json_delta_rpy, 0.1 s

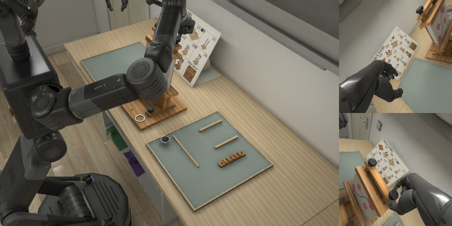R 556 -104 1234, -7 9 -99, 86 52 -1, 21, tips 15 22 124, 17 72 125, 6 45 69, -10 42 62, -22 40 55. L 497 344 1191, 0 0 -100, -87 50 0, 37, tips 15 -21 124, 21 -73 125, 4 -73 125, -12 -73 122, -27 -75 109. Base. Camera -40 -1010 1887, 37 61 -70, 85 -53 0

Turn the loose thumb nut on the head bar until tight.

{"right": {"grip": 0.13, "thumb": {"thumb_x": -4.7, "thumb_y": 3.4, "thumb_z": 0.1}, "index": {"index_x": 5.2, "index_y": -3.4, "index_z": 0.1}}, "left": {"grip": 0.39}}
